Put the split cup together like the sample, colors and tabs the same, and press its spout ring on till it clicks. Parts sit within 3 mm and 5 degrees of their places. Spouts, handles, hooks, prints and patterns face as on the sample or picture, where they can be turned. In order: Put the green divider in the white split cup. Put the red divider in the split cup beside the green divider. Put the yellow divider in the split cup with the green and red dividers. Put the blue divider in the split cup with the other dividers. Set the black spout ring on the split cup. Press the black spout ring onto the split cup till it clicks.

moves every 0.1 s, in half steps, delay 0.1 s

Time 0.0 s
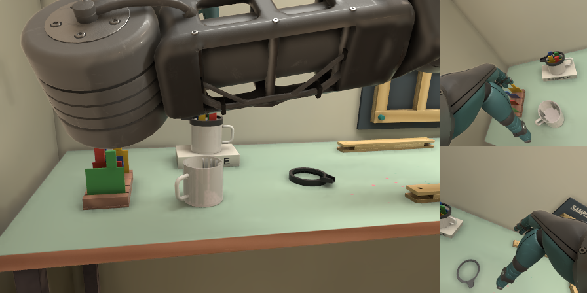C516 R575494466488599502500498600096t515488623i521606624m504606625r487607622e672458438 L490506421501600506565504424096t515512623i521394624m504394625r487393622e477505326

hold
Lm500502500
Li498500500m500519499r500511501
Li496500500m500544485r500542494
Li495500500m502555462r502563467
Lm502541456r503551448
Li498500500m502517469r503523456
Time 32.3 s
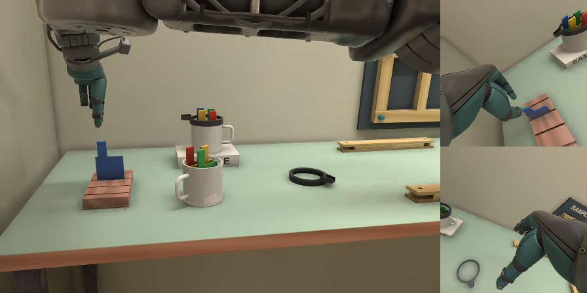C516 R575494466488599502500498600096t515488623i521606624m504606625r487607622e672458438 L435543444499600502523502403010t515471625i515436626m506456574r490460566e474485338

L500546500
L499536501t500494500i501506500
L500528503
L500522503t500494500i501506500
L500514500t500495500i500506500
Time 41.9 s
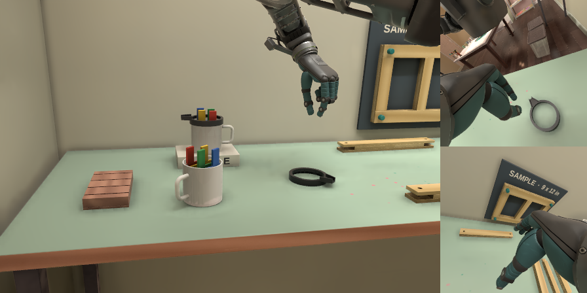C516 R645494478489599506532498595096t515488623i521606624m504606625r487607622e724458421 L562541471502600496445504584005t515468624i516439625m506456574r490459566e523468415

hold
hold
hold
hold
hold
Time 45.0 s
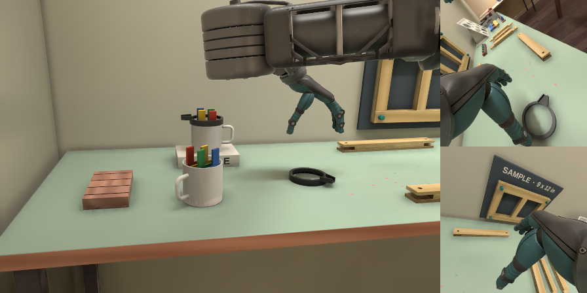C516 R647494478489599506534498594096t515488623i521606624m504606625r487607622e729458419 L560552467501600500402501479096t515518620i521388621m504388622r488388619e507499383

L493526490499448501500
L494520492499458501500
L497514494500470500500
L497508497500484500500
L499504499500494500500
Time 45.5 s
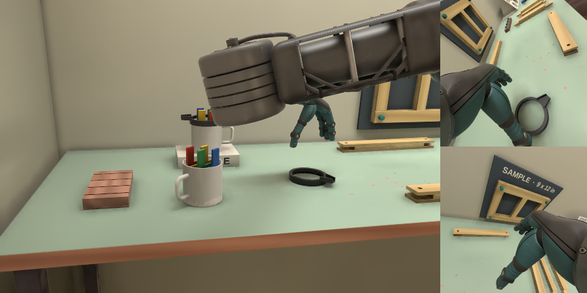C516 R647494478489599506534498594096t515488623i521606624m504606625r487607622e729458419 L559558464500600500418500443096t515517620i521389621m504388622r488388619e508512370

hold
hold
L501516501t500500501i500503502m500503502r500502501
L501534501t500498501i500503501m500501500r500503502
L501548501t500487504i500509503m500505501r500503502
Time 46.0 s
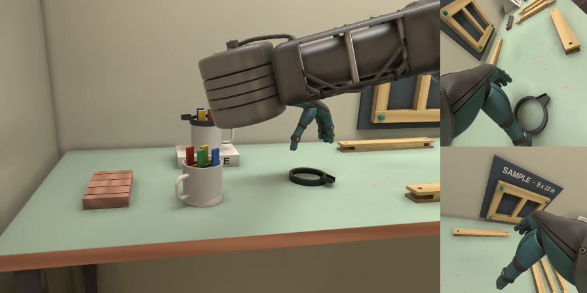C516 R647494478489599506534498594096t515488623i521606624m504606625r487607622e728458419 L559560464500600500418500442096t515518620i521389622m504389623r488389619e508512369

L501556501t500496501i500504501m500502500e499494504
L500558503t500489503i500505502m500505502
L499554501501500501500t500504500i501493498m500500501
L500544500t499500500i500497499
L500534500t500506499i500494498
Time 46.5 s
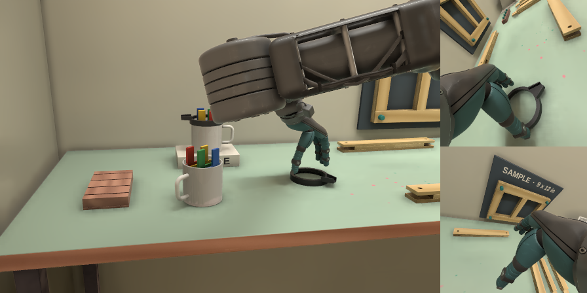C516 R647494478490599506534498594096t515488623i521606624m504606625r487607622e728458419 L559575465500600500418500442096t515510623i521396625m504393624r488391621e508512371

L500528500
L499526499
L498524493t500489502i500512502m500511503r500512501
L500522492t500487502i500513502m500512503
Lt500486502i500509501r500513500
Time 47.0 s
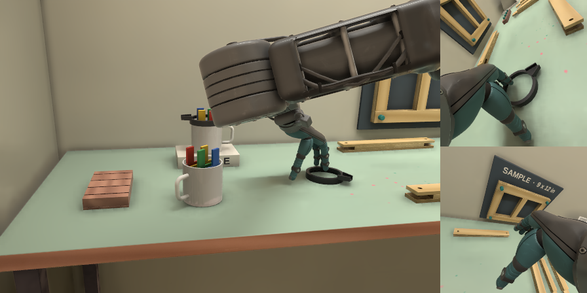C516 R647494479489599506534498594096t515488623i521606624m504606625r487607622e728458419 L559578466502600504418504442096t515509624i521400625m504388622r488398621e508513370

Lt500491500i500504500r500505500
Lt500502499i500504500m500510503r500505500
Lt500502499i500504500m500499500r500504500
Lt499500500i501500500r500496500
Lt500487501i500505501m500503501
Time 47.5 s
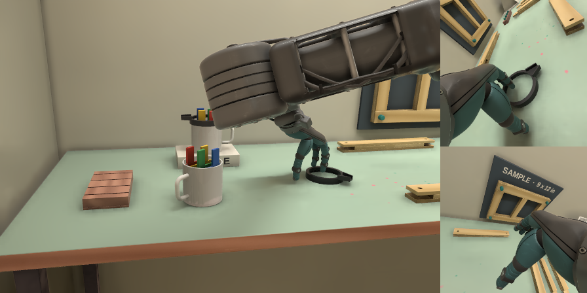C516 R647494479489599506534498594096t515488623i521606624m504606625r487607622e729458419 L559578466502600504418504442087t515501624i521409626m504388621r488406621e508513370

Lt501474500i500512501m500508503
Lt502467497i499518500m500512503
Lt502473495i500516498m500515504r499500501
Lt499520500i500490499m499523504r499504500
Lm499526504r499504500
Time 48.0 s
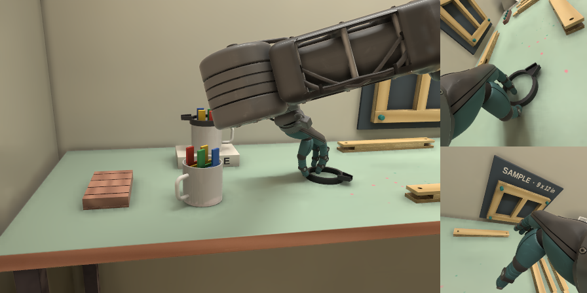C516 R647494479489599506534498594096t515488623i521606624m504606625r487607622e729458419 L559578466502600504418504442043t517466622i521427625m504388622r488406621e508513370

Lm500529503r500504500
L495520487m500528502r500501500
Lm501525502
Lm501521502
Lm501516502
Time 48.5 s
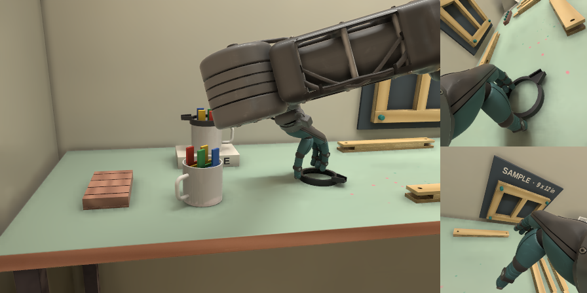C516 R647494479489599506534498594096t515488623i521606624m504606625r487607622e729458419 L559577467502600505418505442070t515497625i521410625m503412623r487410621e508513370

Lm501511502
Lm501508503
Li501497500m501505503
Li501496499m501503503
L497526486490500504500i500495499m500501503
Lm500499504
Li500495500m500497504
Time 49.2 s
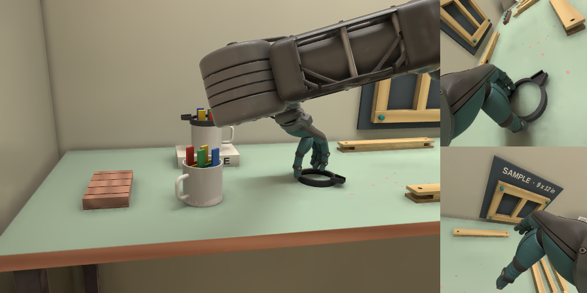C516 R647494479489599506534498594096t515488623i521606624m504606625r487607622e729458419 L559577467502600504418504443066t515497625i521412625m504418624r487410621e508513370

L498516484i500495500m500496504
L500500486i500495500m500494504
L503488489t500510500i500489500m501485503r500489500
L505480491t500517497i500485498m502473499r500482499e496484504
L510476496496498502500m501476497
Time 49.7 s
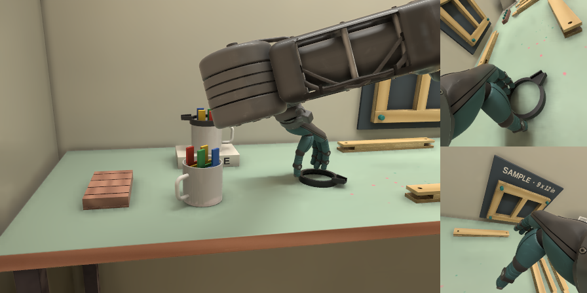C516 R647494478489599506534498594096t515488623i521606624m504606625r487607622e728458419 L559575465501600502418501442077t515499625i521404625m504411628r487407622e508513370

L518478495499492501500m500489496
L522486494500488500500t500503499m499500498
L522494494500488500500
L517498497500492500500
hold
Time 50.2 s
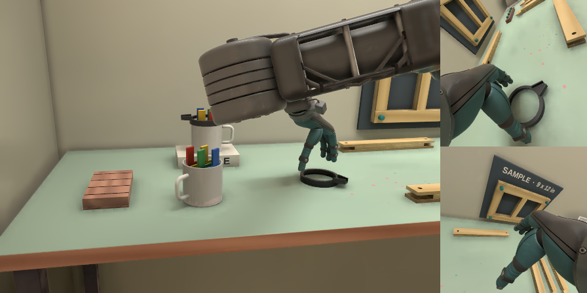C516 R647494478489599506534498594096t515488623i521606624m504606625r487607622e728458419 L563571463500600500423500437096t515514622i521392623m504391625r487392620e508512369

hold
hold
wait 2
L499502499
hold
hold
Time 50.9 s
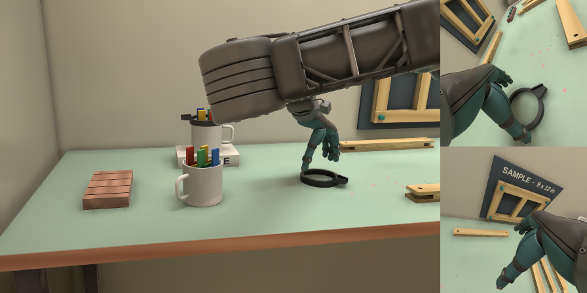C516 R647494478489599506534498594096t515488623i521606624m504606625r487607622e729458419 L564571463500600500423500436096t515514622i521392623m504391625r487392620e508512369

hold
L504514501500502500500
L508526500499504499500
L507530498499504499500
L503530500
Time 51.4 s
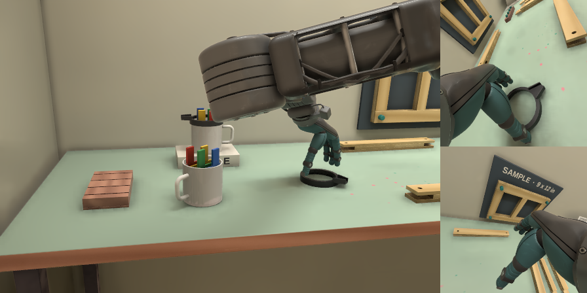C516 R647494478490599506534498594096t515488623i521606624m504606625r487607622e729458419 L565574463500600500422500437096t515514622i521392623m504391625r487392620e507511370

L501528501500502500500
L500522500
L500512500
hold
hold
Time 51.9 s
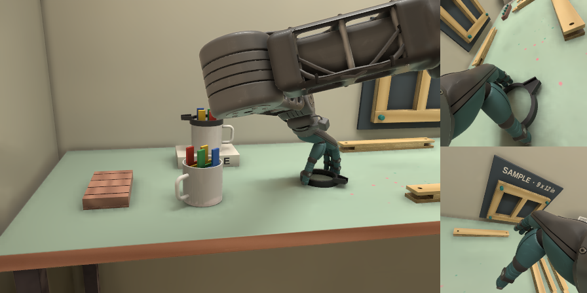C516 R647494478490599506534498594096t515488623i521606624m504606625r487607622e728458419 L566580463500600500421500438096t515514622i521392623m504391625r487392620e507510372

Lt500495502i500505502m500507501r500504501
Lt500489502i500511502m500513501r500510501
Lt500490502i500511502r500511501
Lt500492501i500511500m500512500r500513500
Lt500491502i500503501m500501500r500504500
Lt500476502i499508502m500503500r500501500
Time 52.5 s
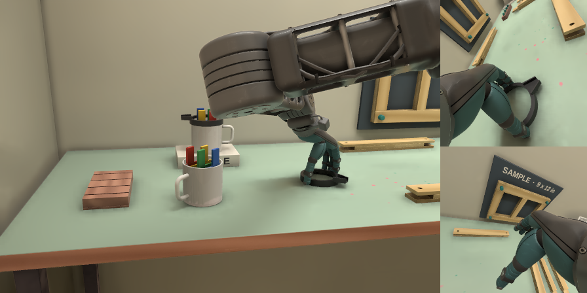C516 R647494478489599506534498594096t515488623i521606624m504606625r487607622e729458419 L566580463500600500421500438090t515507623i521402625m504402625r487404621e507510372

Lt501462501i499515503m500506501
Lt501463500i499520503m500510501
Li499523502m500513500r500507501
hold
Lt501465499
Lt501464499r501505500
hold
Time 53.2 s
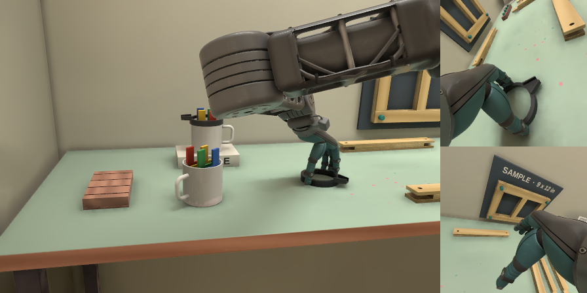C516 R647494478489599506534498594096t515488623i521606624m504606625r487607622e729458419 L566580463500600500421500438088t515504624i521402625m504401625r487407622e507510372

L500498500
L500486500
L500470500
L499448499500498500500
L494430497500496500500e501504482
L481416491500486500500
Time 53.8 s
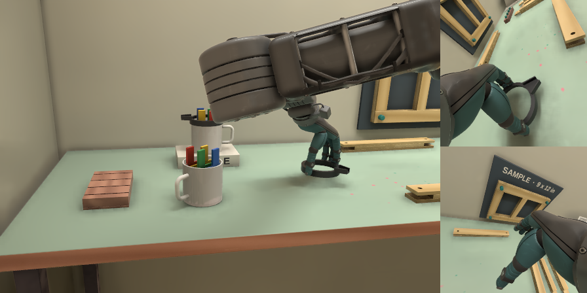C516 R647494478489599506534498594096t515488623i521606624m504606625r487607622e729458419 L565571463500600500422500437087t515504624i521402626m504401625r487407622e508511370

L463408484500476500500
L443418476500464500500
L429434471500454500500
L420452468500450500500e521532432
L416466467499448501500e527538440
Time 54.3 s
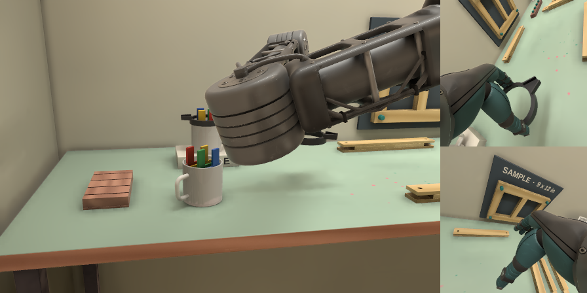C516 R647494478489599506534498594096t515488623i521606624m504606625r487607622e729458419 L551551458500600501445501417087t515504624i521402626m504401625r487407622e511519357

L413478467499446501500e534548450
L414484468500446500500
L413490467500446500500
L411494465500444500500t500463499i500521502
L413500467500444500500
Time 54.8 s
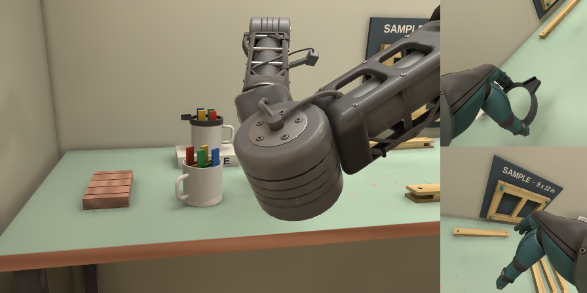C516 R647494478489599506534498594096t515488623i521606624m504606625r487607622e729458419 L528546448500600500492500400087t515504624i521402626m504401625r487407622e519529343

L414502468499446501500
L413504467499446501500
L413506467501446501500e514504477
L419508469501450501500
L426508471499454501500
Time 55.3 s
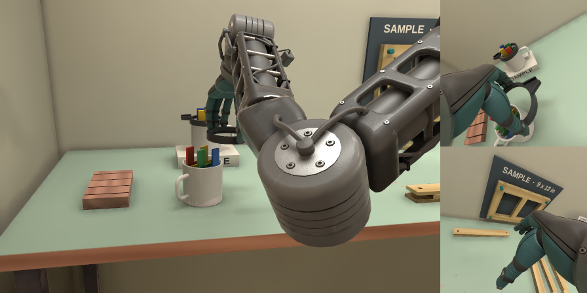C516 R647494478489599506534498594096t515488623i521606624m504606625r487607622e729458419 L505547439500600500542500409087t515504624i521402626m504401625r487407622e524532335

L443508479499464501500
L463506487500476500500
L481502493500488500500
L494500497
hold
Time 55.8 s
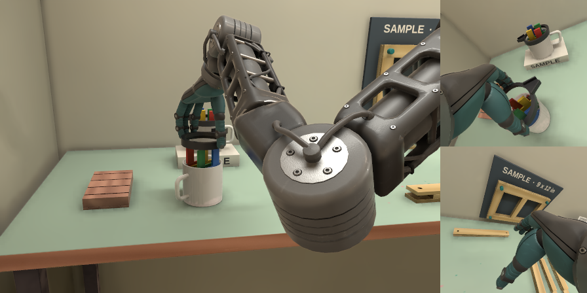C516 R647494478489599506534498594096t515488623i521606624m504606625r487607622e729458419 L493548435500600500563500422087t515504624i521402626m504401625r487407622e525533334

hold
L500500500
hold
L499504501500500503500
L497510503500502503500t499464499
L499516501500502503500
L500518500503502503500
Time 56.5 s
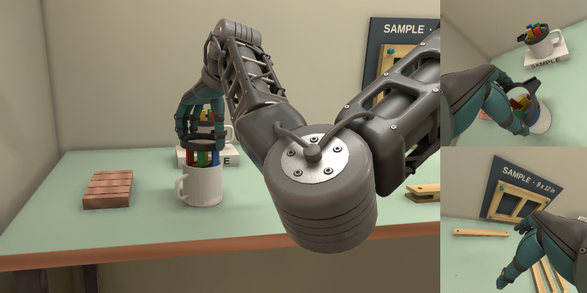C516 R647494478489599506534498594096t515488623i521606624m504606625r487607622e728458419 L493549435498600500562501421088t515504624i521402626m504401625r487406622e526533334

L501520499507500504500
L501522499510500507500
L504522496509500508500
L506522494507500507500
L503518494504500504500
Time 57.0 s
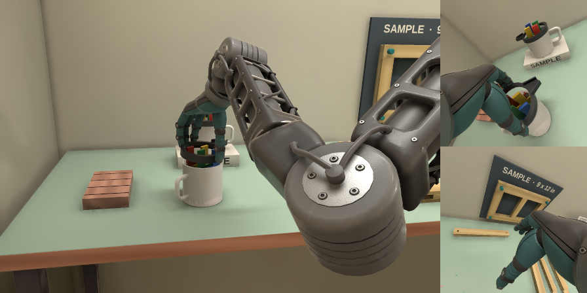C516 R647494478490599506534498594096t515488623i521606624m504606625r487607622e728458419 L493555435493600506561509421088t514504624i521402626m504401625r487406622e531537330

L500514497
L499508501
L499506501
L497506503
L496504504t501464499r500505500
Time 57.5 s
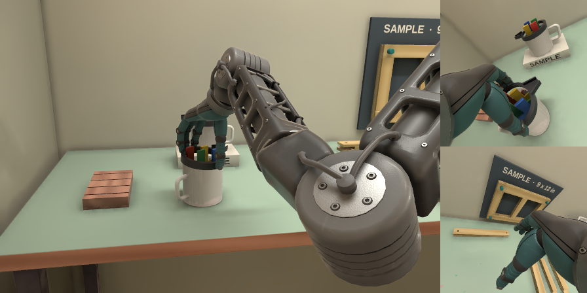C516 R647494478489599506534498594096t515488623i521606624m504606625r487607622e728458419 L493558435492599508561511422088t514504624i521402626m504401625r487406622e533538328

L496502507
L497504506497500497500
L497506503494500494500e485488507
L497506503493500493500
L497506503491500495500
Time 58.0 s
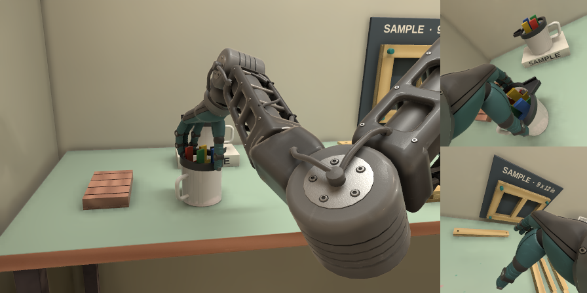C516 R647494478489599506534498594096t515488623i521606624m504606625r487607622e728458419 L493559436494600505561507421087t514504624i521402626m504401625r487406621e531537329

L500508503491500495500t502464500m501512501r500504500
L500506500494500494500
hold
L501504499500500500500
hold
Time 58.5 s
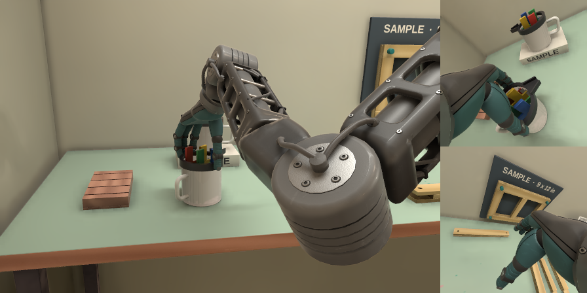C516 R647494478489599506534498594096t515488623i521606624m504606625r487607622e728458419 L492560436499600500561501421088t515504624i521402626m504401626r487406621e528535332

hold
L501500499500494500500
L500498500500490500500
L501502501
L500504500t501472501i499515502m500509500r501502500
Lt500491501i500505501m500503500r500501500
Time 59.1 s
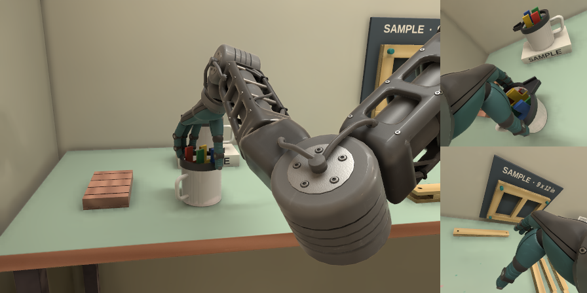C516 R647494478489599506534498594096t515488623i521606624m504606625r487607622e728458419 L492560436498600500565501424088t515504624i521402626m504401626r487407621e528536333

Lt500501500i500499500m500499500r500499500
Lt500503500m500497500r500497500
Lt500504500i500499500m500495500r500495500
Lt500504499i500498500m500495500r500489500
Li500497500m500498500
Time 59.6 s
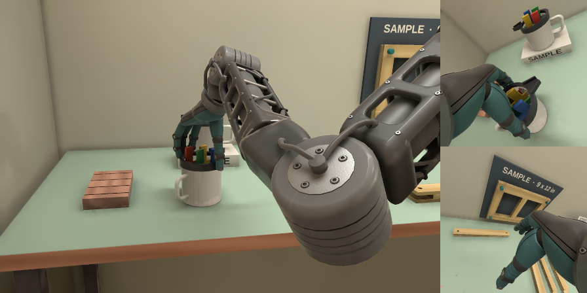C516 R647494478489599506534498594096t515488623i521606624m504606625r487607622e728458419 L492560436498600500565501424095t515509624i521399625m504398626r487403621e528536332

Lt500501500i500496499
Lr501499500
Li500499500
L500498500
L500490500
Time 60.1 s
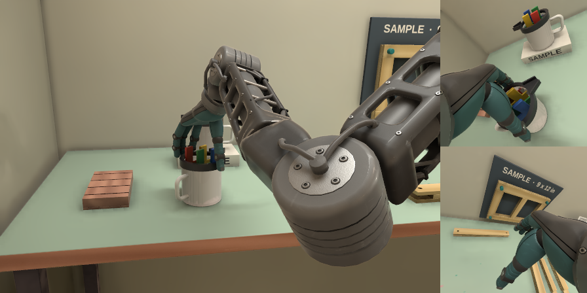C516 R647494478489599506534498594096t515488623i521606624m504606625r487607622e728458419 L492560436498600500565501424096t515511623i521396625m504396626r488395621e528536332

L500482503500500497500t500497501i500506501m500505500r500506500
L500478503t500490501i500510501m500511500r500512500
L499480501t500487501i500513501m500511500r500512500
L500488500t500494501i500501500m500499500r500504500
Lt500493501i500503501m500501500r500504500
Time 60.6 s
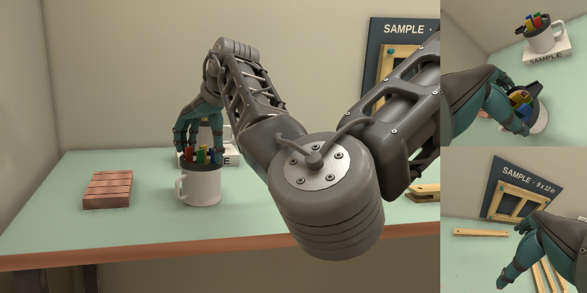C516 R647494478489599506534498594096t515488623i521606624m504606625r487607622e728458419 L492556436500600500565500424081t515502625i521406626m504405626r488405621e527535334

L500506500t500492500i500504500m500502499
L500514500t500500499i500502499
L500518500t500502499i500500499m500504500
L501522499t500497500i500501500
L501526496t501481499i499509500m500506500
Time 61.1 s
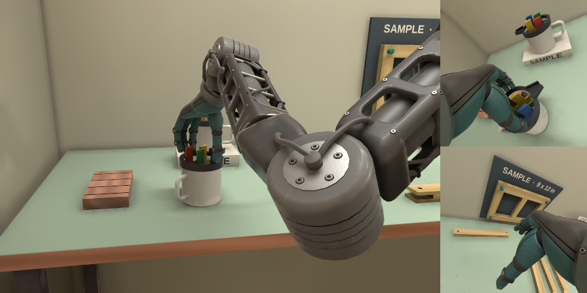C516 R647494479489599506534498594096t515488623i521606624m504606625r487607622e728458419 L492556437499600500565500424074t515498625i521409625m504408625r488409621e527535334

L503530494t502469498i499516500m500509500
L503532494t502471498i499513500m500508500
Lt501478499i500508500r500507500
L505524491t502486500i500504500m500504500
L508512488t501513500i500495500m500498501r500501500
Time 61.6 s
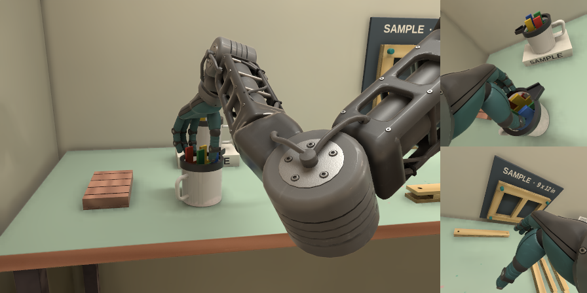C516 R647494479489599506534498594096t515488623i521606624m504606625r487607622e729458419 L491557438499600500564500423050t514481624i521417625m504414624r488411621e527535334

L507502490t501522500i501491500m500495501r500495500
L504496496t501521500i501492500m500496501
Lt500507500i501493500
L500498500i500499500m500499500
L500500500500500500500t499497500m500502500r500501500
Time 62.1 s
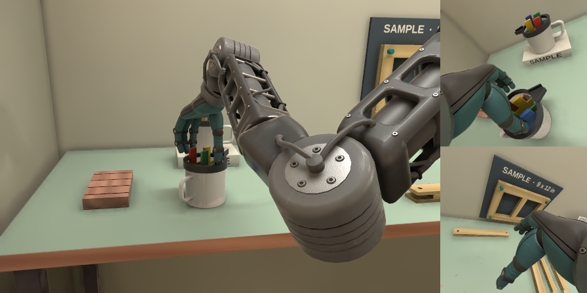C516 R647494478489599506534498594096t515488623i521606624m504606625r487607622e729458419 L492556436499600500565500424077t516500624i522408626m504409626r488410621e527536334

L500496500t500494500i499503500
L501492499t500498500i500501500m500501500
L504492496t500492500i500504500m500502499
L507496490t499500500i500502500m500501500
L508500488t500501500
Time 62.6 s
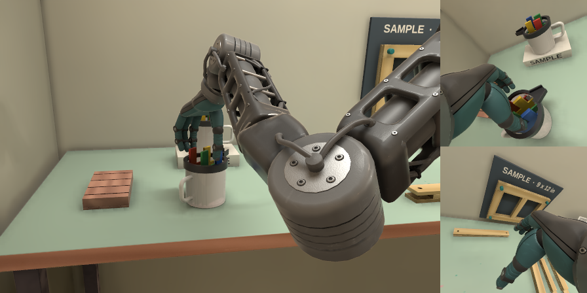C516 R647494478489599506534498594096t515488623i521606624m504606625r487607622e728458419 L493555436499600500565500424069t515495624i521410626m504411625r488411621e527536334

L507500490
L506500494
hold
hold
hold
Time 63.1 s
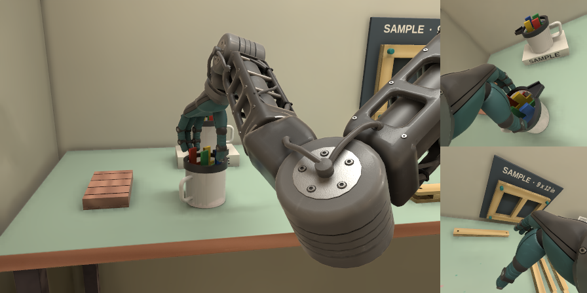C516 R647494478489599506534498594096t515488623i521606624m504606625r487607622e728458419 L494555434499600500565500424069t515495624i521411626m504411626r488411621e529536332

hold
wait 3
L500502500t500502500i500498500m500498500r500498500
L501506501
L500510500
L500510500
